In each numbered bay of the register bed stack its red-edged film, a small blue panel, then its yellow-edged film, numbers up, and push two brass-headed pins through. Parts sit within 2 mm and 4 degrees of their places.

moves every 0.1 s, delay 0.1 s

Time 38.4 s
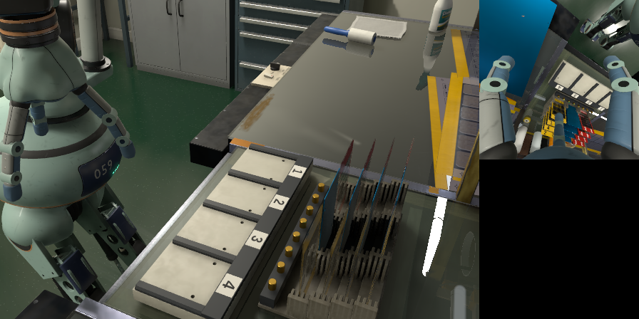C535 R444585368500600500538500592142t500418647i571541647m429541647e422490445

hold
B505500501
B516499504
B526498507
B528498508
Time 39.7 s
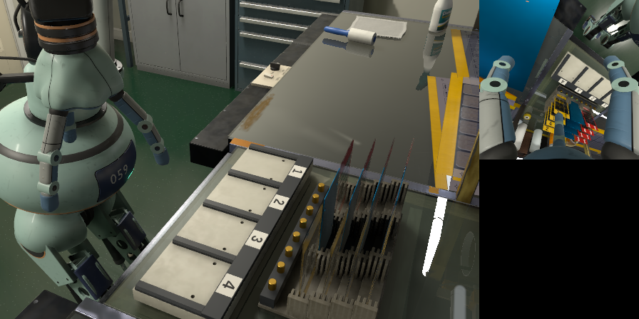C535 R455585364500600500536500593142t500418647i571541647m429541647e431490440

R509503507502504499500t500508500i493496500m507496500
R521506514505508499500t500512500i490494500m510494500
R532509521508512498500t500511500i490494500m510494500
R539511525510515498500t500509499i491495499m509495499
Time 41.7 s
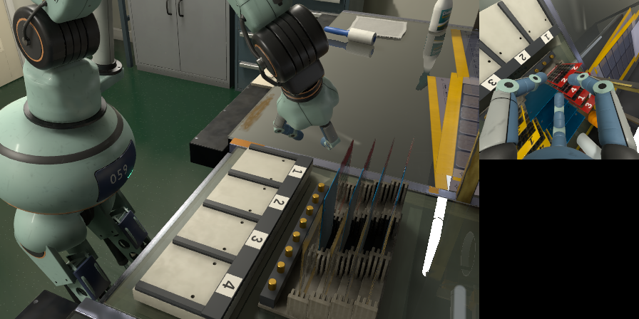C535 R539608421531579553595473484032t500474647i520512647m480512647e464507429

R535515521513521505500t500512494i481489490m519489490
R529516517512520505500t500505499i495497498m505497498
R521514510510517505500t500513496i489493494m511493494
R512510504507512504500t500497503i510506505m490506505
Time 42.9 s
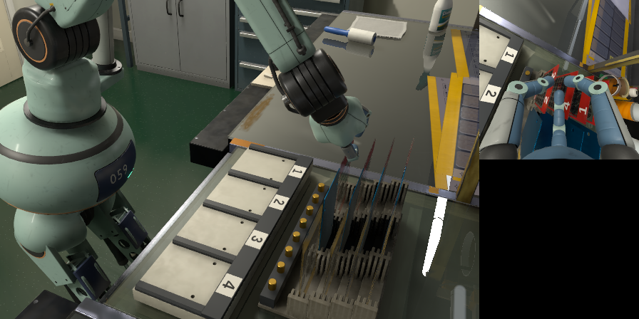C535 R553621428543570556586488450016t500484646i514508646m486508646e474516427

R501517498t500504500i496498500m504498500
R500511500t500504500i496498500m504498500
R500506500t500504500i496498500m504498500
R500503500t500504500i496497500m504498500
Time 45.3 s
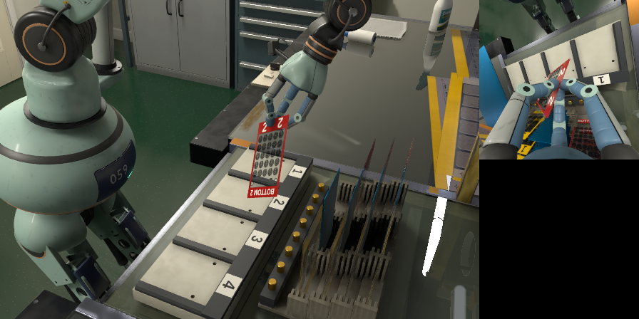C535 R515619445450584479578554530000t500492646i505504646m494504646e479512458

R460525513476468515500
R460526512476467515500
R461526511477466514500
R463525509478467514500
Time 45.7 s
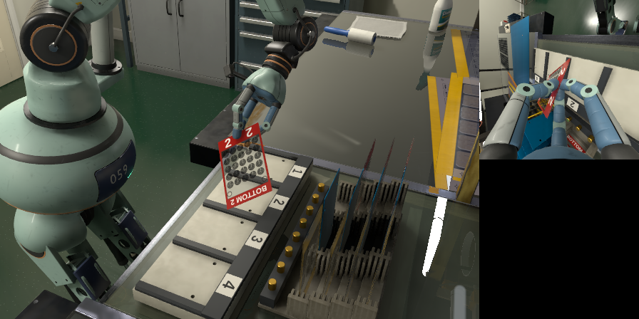C535 R498629448458557429546580537000t500492646i505504646m494504646e485519476

R463526507478466514500
R466527505480465513500
R470526503481467512500
R476524501483470511500
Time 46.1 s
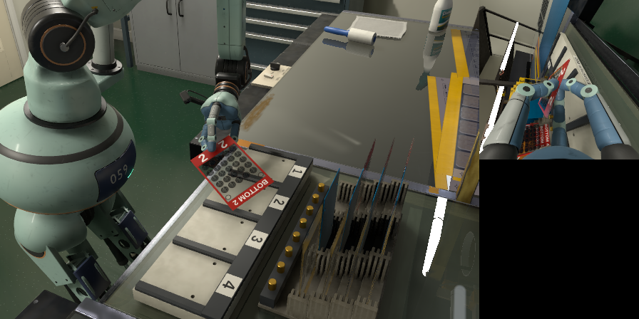C535 R485640450495524403512596524000t500492646i505504646m495504646e489539501

R482523499485472510500
R488520498488477508500
R493517498491482507500
R497513498494487505500
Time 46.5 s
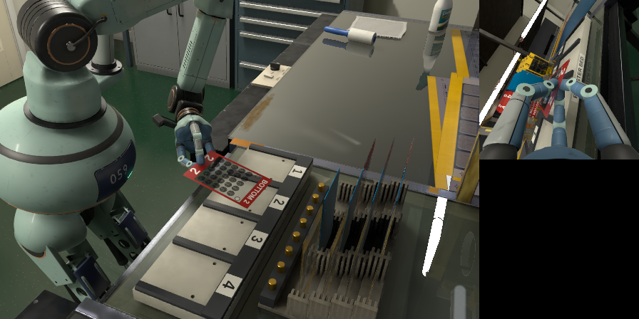C535 R481648450528507404494600506000t500492646i505503646m495504646e488561518

R499509498496491503500
R500505499498495502500
hold
hold
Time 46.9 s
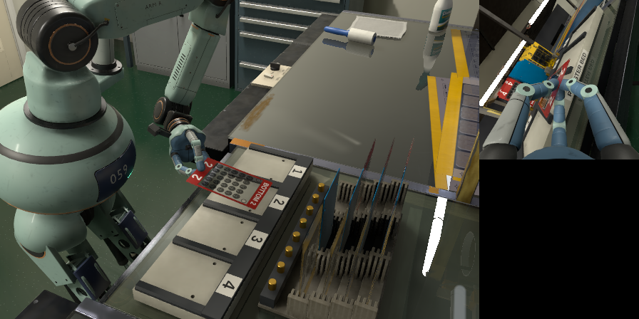C535 R481651450536505407490599501000t500492646i505503646m495504646e487567520

hold
R503507498500501498500
R506513497501501496500
R507514497502501496500
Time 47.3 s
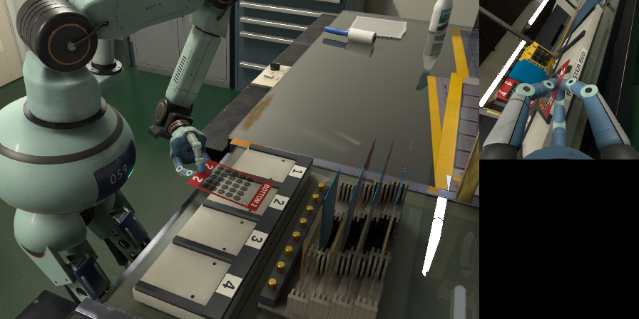C535 R483654449535504407494600502000t500492646i505503646m495504646e489570519

R505511497503500497500
R504510498504500498500
R503509499504500498500
R502505499503500499500
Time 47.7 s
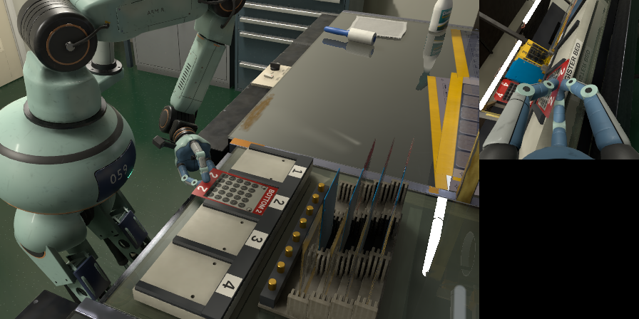C535 R484658448535508407497600507000t500492646i505504646m494504646e491573517

hold
R500500500
hold
Rt500512493i485491489m515491489
R500500500503500501500t500504498i495497497m505497497
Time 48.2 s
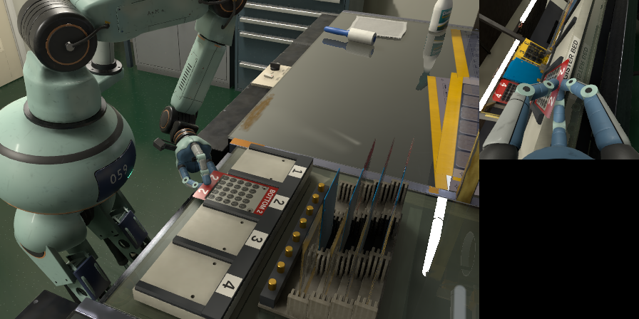C535 R484659448535509407497600508000t500492646i505504646m494504646e491572516

R500500500505500502500t500499500i501500500m499500500
R500500500506500502500t500497500i503501500m497501500
R500500500505500502500t500495500i504502500m496502500
Rt500488500i510505500m490505500
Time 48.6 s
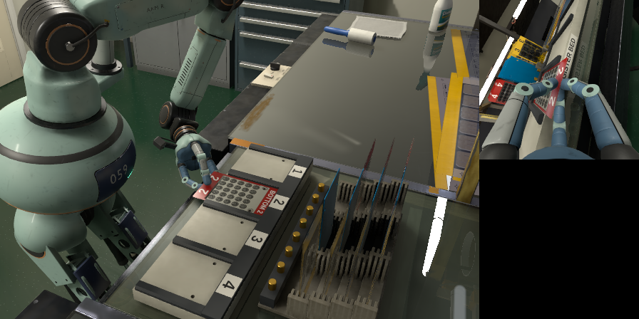C535 R484659448535517408494599516005t500488646i508505646m492505646e491567516

R498500501t500488500i510505500m489506500
R488500505t500494500m492504500
R479499510499501499500
R476495511499503497500
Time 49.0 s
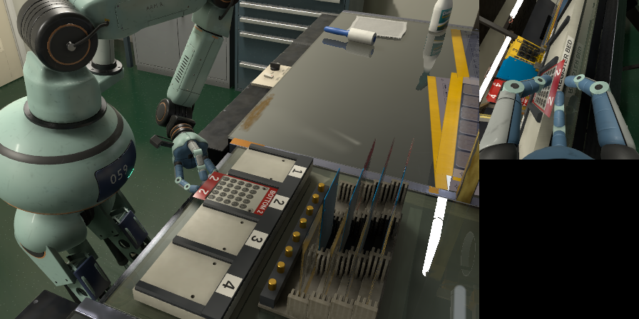C535 R480659450535516408494599515025t500479646i517510646m482510646e487568521

R479490510501505495500
R490479508505511490500
R502469506509517485500
R519465500511522481500
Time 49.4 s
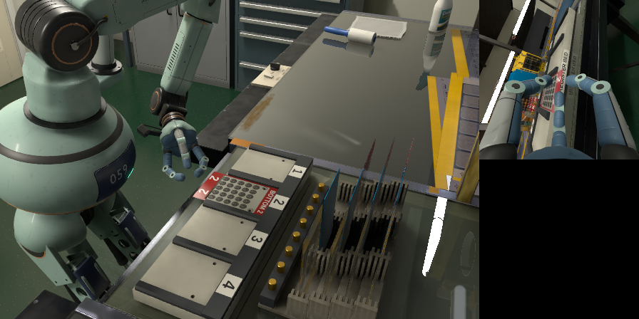C535 R474650454523519405512597522026t500479646i518510646m482511646e483555522

R534465495512524478500
R544469490511523477500
R551471488511522477500
R554473486511521478500
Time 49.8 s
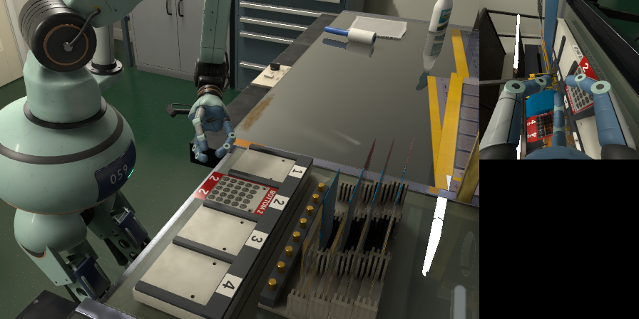C535 R491636450497533406552581527026t500479646i518510646m482511646e487530496

R554475484511520479500
R555475483511519478500
R556476482511517478500
R555477481511517479500
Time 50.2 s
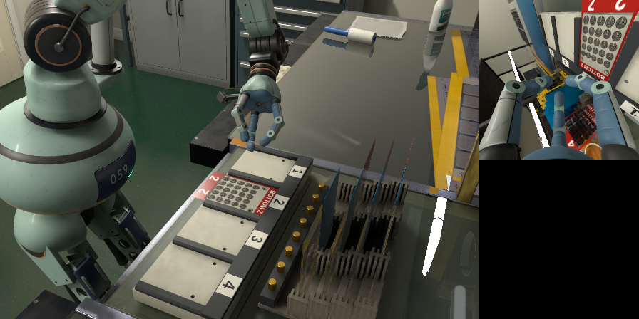C535 R515626442484552416582555519026t500479646i518510646m482511646e484519478

R555477480512517479500
R556477479512517477500
R554478479512517477500
R551480480513516478500
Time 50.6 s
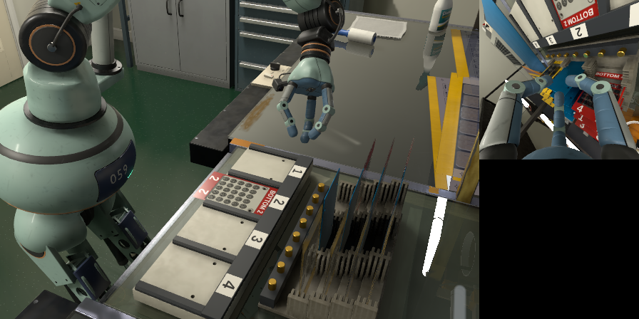C535 R541615433484574434598519498026t500479646i518510646m482511646e483516466

R547483481513515479500
R541487483512515480500
R534492486511514483500
R526497490510512486500
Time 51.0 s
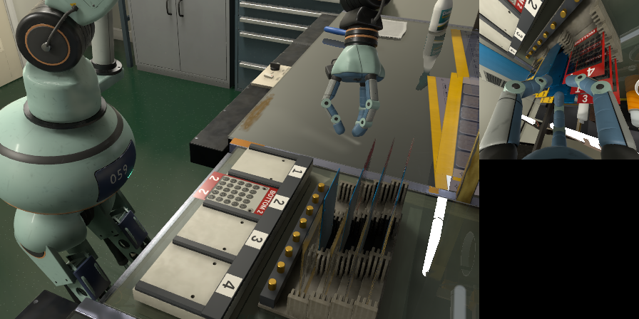C535 R557611427493586449598496479026t500479646i518510646m482511646e485517458

R518500493508511488500
R511501495507509491500
R506502497505506495500
R502502499503503498500
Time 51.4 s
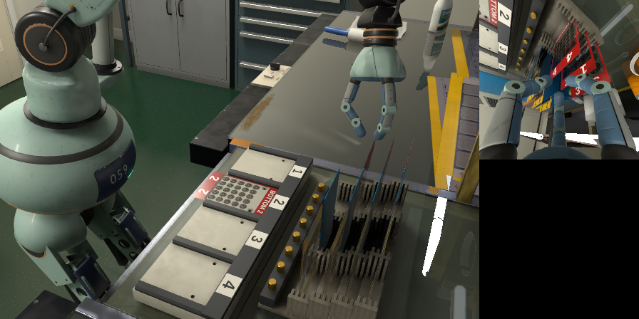C535 R563611424498591460593486465026t500479646i518510646m482511646e485518455

R501501500501501499500
hold
hold
R499513500t500504500i496498500m503498500
R499524500499500500500
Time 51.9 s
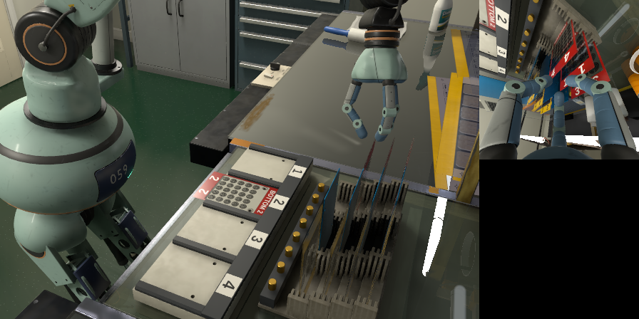C535 R563612424499592460592486464026t500479646i518510646m482511646e486519454

R499524500t500504500i496498500
R500518501t500504500i496497500m503498500
R500511501t500504500i496497500m503498500
R500506500t500504500i496497500m503498500
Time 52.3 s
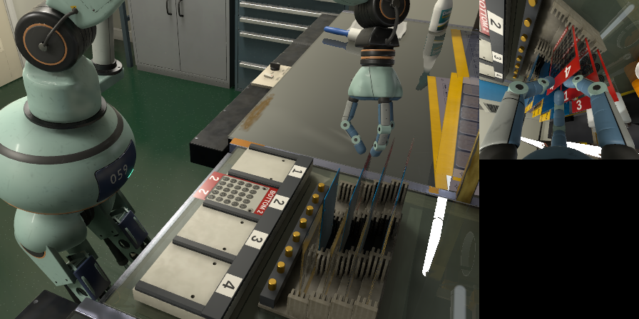C535 R563622425498591459592486464014t500485646i512507647m486508646e488522455

Rt500504500i496498500m504498500
Rt500504500i496498500m504498500
R500500500t500504500i496498500m504498500
Rt500504500i495497500m504498500
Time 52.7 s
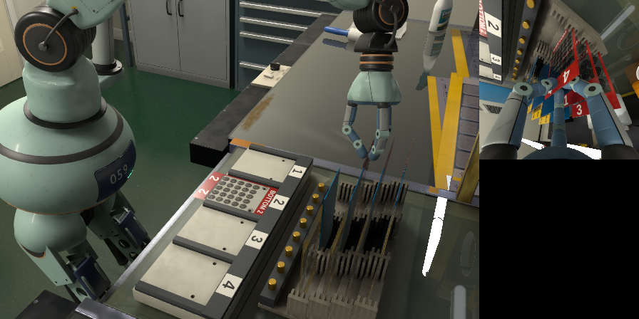C535 R563622424498591459592486464006t500489647i509505647m490506646e488522455

Rt500499500i500499500m504497500
R500498500t500499500m504497500
R500489500501501502500i501500499m505497500
R500479500502502504500t500505498i493496497m504497497
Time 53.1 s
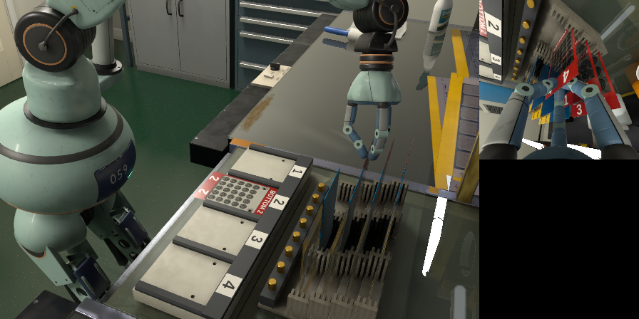C535 R562620424497591460592487464004t500488647i508505647m493504647e488522454

R500470500503503505500t500512494i485491491m512493491
R498467500505504506500t500518490i478487485m518489485
R492473500513510502500t500518490i478487484m520489485
R484484499521516498500i479488484m519489485
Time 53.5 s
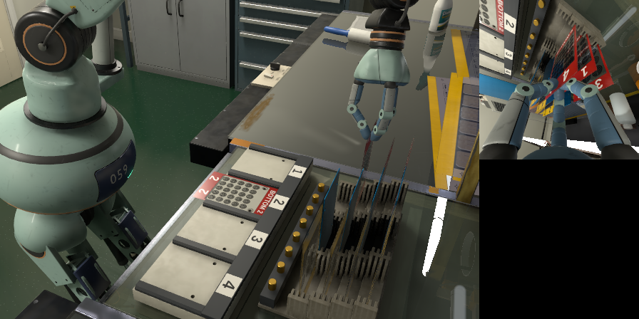C535 R561609425489594467591495458000t500491646i505503646m494503646e486520452

R472493494528521497500
R462500490532525498500
R455507485532526499500
R452512481530526500500
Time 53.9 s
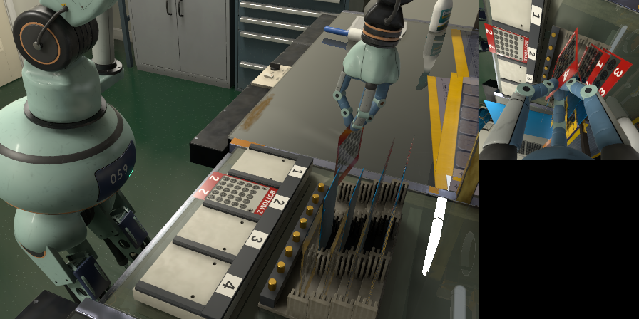C535 R548607424490599511573515433000t500491646i505503646m495503646e477513440

R448516479529526500500
R446519478528526500500
R445520477526526500500
R445521478525526499500
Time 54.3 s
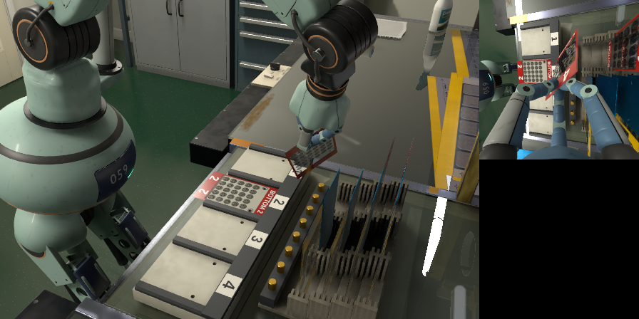C535 R526613416504585553544546423000t500491646i505503646m495503646e466511424

R443522479524527498500
R443523480522527498500
R444523482521527497500
R444523483520528497500
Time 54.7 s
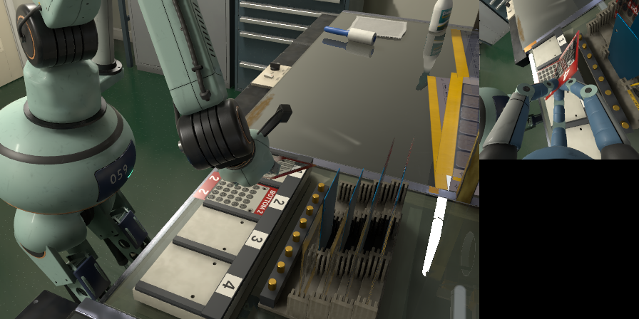C535 R503622408533562572516571431000t500491646i505503646m495503646e455516407

R444523484520529496500
R446523486519529495500
R448524488518531495500
R450524490517532495500
